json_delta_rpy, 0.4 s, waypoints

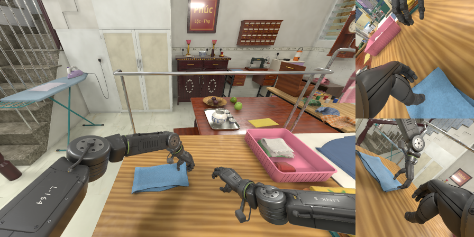R 451 -166 882, 36 19 -91, 80 43 41, 35, tips 13 16 104, 18 63 105, 3 64 105, -10 63 102, -24 65 92. L 560 -32 821, -2 17 -99, -7 98 17, 38, tips 13 -14 105, 17 -65 105, 3 -65 105, -11 -65 102, -23 -67 92. Base. Head 0 32. Camera 144 -2 1383, 85 0 -53, 0 -100 0

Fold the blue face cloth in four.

{"right": {"position": {"x": 0.0, "y": 0.1, "z": 0.1}, "thumb": {"thumb_x": 0.1, "thumb_y": -0.7, "thumb_z": 0.0}, "index": {"index_x": -0.3, "index_y": 0.8, "index_z": 0.1}, "middle": {"middle_x": 0.3, "middle_y": 0.4, "middle_z": -0.4}, "ring": {"ring_x": 0.0, "ring_y": 0.1, "ring_z": 0.0}, "little": {"little_x": 0.1, "little_y": 0.1, "little_z": 0.0}}, "left": {"position": {"x": -0.5, "y": -1.2, "z": -24.4}, "rotation": {"roll": 0.4, "pitch": -0.4, "yaw": -0.4}, "thumb": {"thumb_x": 0.1, "thumb_y": 0.5, "thumb_z": -0.4}, "middle": {"middle_x": 0.2, "middle_y": -0.3, "middle_z": 0.6}, "little": {"little_x": 0.2, "little_y": 0.0, "little_z": -0.2}}, "base": {"forward": -0.1, "left": 0.0, "turn_left": 0.0}, "head": {"pan": 0.0, "tilt": 0.1}}
